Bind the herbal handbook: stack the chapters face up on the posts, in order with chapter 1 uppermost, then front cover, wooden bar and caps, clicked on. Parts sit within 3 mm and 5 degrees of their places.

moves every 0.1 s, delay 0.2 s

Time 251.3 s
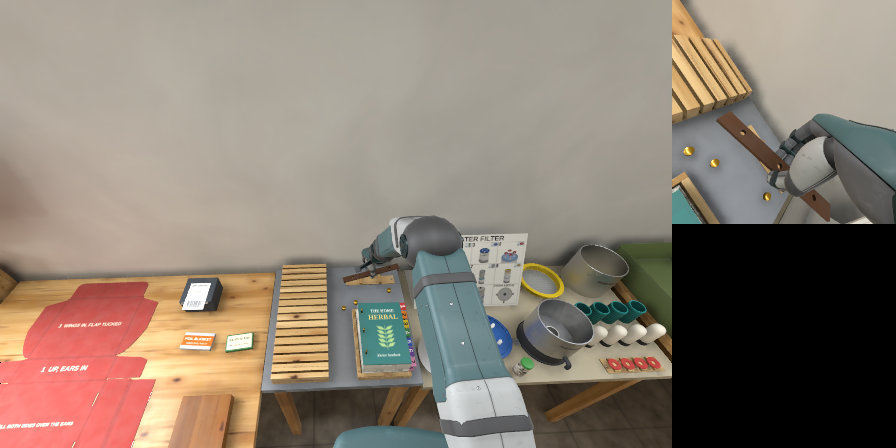C544 R530718411514598488473516595017t515530624i521562625m504562626e539595335

R492499476492482492500
R493501475493482493500
R494500475493482493500
R494500476493482494500
R493500476493482494500
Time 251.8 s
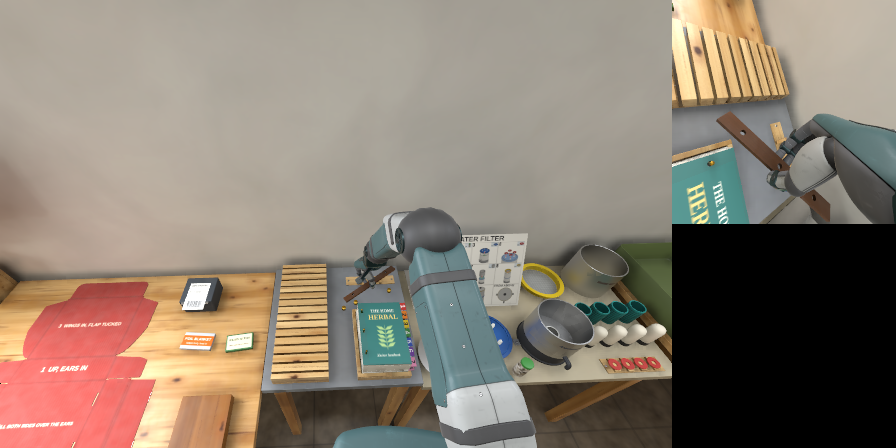C544 R527716398532593484449532580017t515530624i521562625m504562626e536588332

R493500476493482494500
R494500475493482495500
R494501475493482495500
R494500476494482495500t500510497
R494500476493482496500
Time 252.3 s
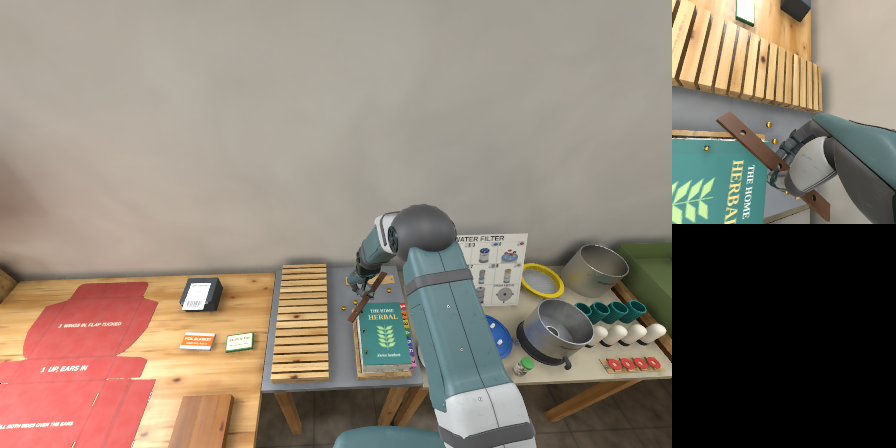C544 R525716385547587486431546556017t515530624i521562625m504562626e532584330

R494500476493482496500
R495500475493481496500
R495500476494481497500
R495500476493481497500
R495501477493482497500
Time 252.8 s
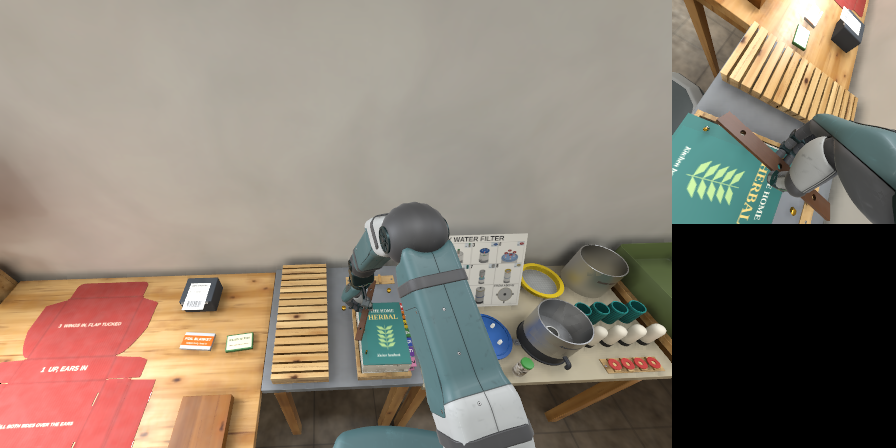C544 R522716373556582494421556525017t515530624i521562625m504562626e528582328

R496505481494485498500
R497511485496489499500
R498515491497494499500
R499515496499497500500
R500510499
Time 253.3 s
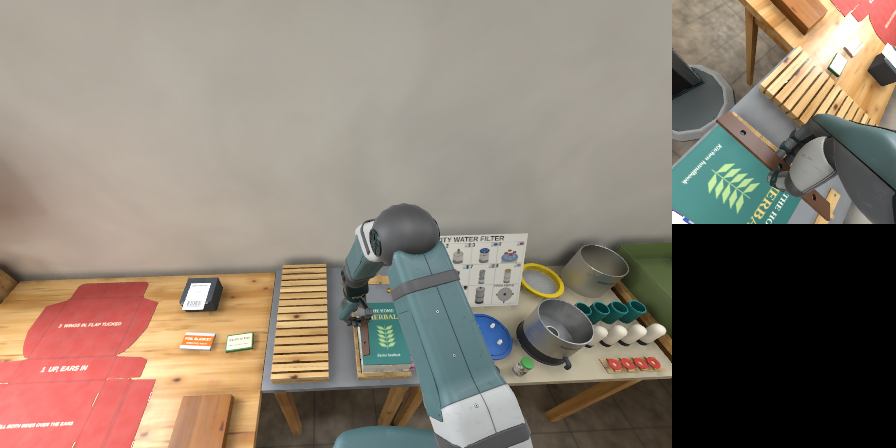C544 R520719364560580502420560499017t515530624i521562625m504562626e524581327

R501504500500500500500
hold
hold
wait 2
R501507498500499500500
R501514497499498500500
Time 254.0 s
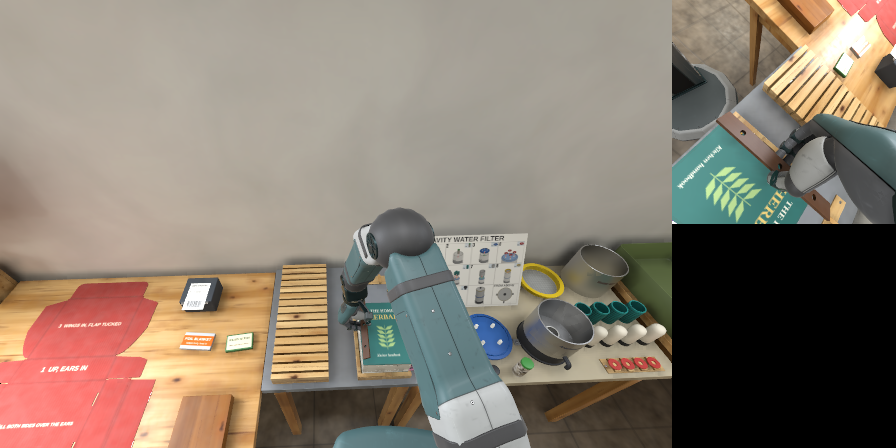C544 R520722363560580502420560497017t515530624i521562625m504562626e523585328

R501516497
R500511499
R500506500
hold
R501501500
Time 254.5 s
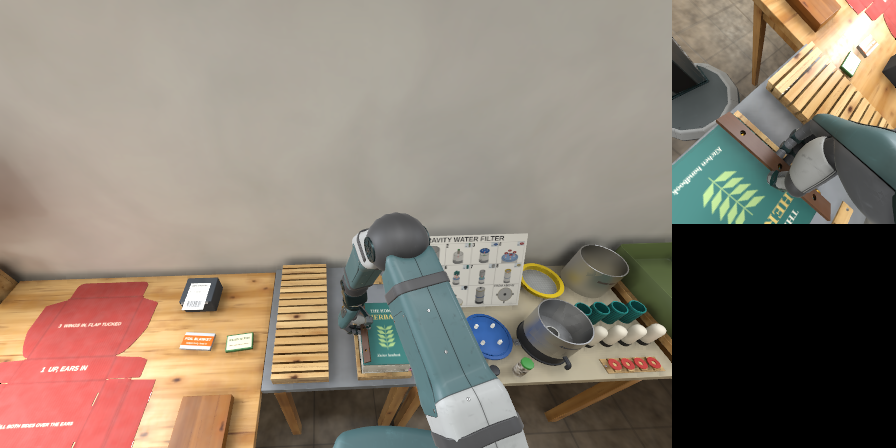C544 R520728362560580502420560495017t515529624i521562625m504562626e523589330

hold
Rt499508498i500496499m500498499
Rt500503500i500499500m500499500
Rt500499500i500501500m500501500
Rt500497500i500504500m500503500
Rt500495499i500506500m500506500
